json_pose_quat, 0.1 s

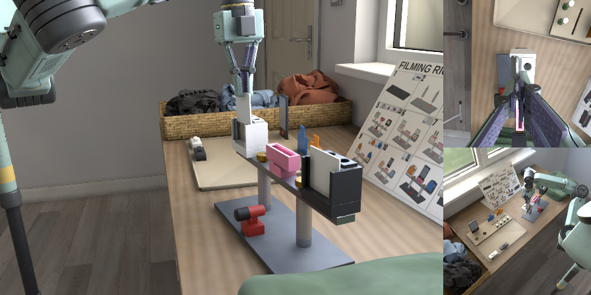R 659 -124 246, 1 -5 -100, 99 16 0, 2. Base. Camera 465 -926 376, 17 94 -29, 98 -19 -5
{"arm": {"position": [0.659, -0.124, 0.246], "rotation": [0.022, 0.650, 0.760, -0.015], "gripper": 0.002}, "base": [0.000, 0.000, 0.000]}

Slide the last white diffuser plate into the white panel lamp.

{"arm": {"position": [0.660, -0.126, 0.241], "rotation": [0.007, 0.650, 0.760, -0.003], "gripper": 0.000}}
